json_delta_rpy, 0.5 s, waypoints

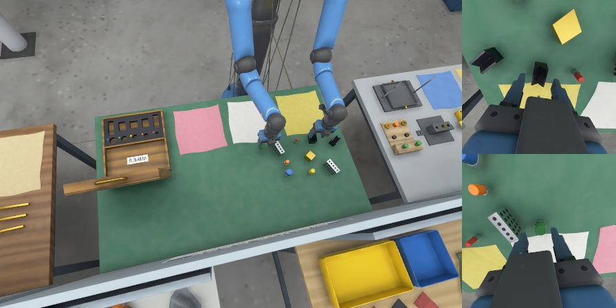R 566 -116 82, 0 0 -100, 1 -100 0, 49. L 558 165 72, 0 0 -100, -17 -98 0, 55. Base. Camera 964 -443 1166, -32 13 -94, 19 98 7

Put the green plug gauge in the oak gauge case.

{"right": {"position": {"x": 0.1, "y": -3.4, "z": -46.9}, "rotation": {"roll": -0.6, "pitch": -0.2, "yaw": 0.0}}, "left": {"position": {"x": -1.0, "y": -0.9, "z": -39.9}, "rotation": {"roll": 0.4, "pitch": -0.5, "yaw": 0.0}}, "base": {"forward": 0.1, "left": 0.1, "turn_left": 0.0}}
